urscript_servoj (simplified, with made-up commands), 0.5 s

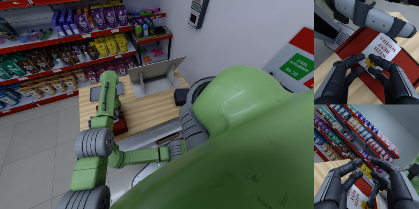R joints -54 -25 40 73 -85 -68 160, 508 46 1024, 98 -4 17, -16 -67 73, 19, tips 18 -18 146, 18 17 147, -18 17 147, -18 -17 147. L joints -35 31 50 16 55 -155 -54, 497 -49 961, -17 32 -93, 88 47 0, 7, tips 19 11 147, 18 -11 147, -18 -11 147, -18 11 147. Torso joints 747. Base. Head -41 57. Camera 82 -46 1581, 41 -36 -84, -65 -76 0
right: servoj([-0.9494, -0.4304, 0.6961, 1.2690, -1.4766, -1.1845, 2.7902])
right: rq_move(216)
right: set_thumb([0.018, -0.018, 0.146])
right: set_index([0.018, 0.017, 0.147])
right: set_middle([-0.018, 0.017, 0.147])
right: set_ring([-0.018, -0.017, 0.147])
left: servoj([-0.6169, 0.5343, 0.8706, 0.2808, 0.9667, -2.6996, -0.9387])
left: rq_move(241)
left: set_thumb([0.019, 0.011, 0.147])
left: set_index([0.018, -0.011, 0.147])
left: set_middle([-0.018, -0.011, 0.147])
left: set_ring([-0.018, 0.011, 0.147])
set_torso([0.747])
set_base([0.000, 0.000, 0.0000])
set_head([-0.7131, 0.9926])

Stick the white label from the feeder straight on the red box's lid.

right: servoj([-0.9514, -0.4300, 0.6970, 1.2699, -1.4748, -1.1863, 2.7886])
right: set_thumb([0.018, -0.018, 0.147])
right: set_index([0.018, 0.018, 0.147])
left: servoj([-0.6183, 0.5294, 0.8810, 0.2762, 0.9675, -2.7007, -0.9364])
left: set_thumb([0.019, 0.012, 0.147])
left: set_middle([-0.018, -0.011, 0.148])
left: set_ring([-0.018, 0.015, 0.149])
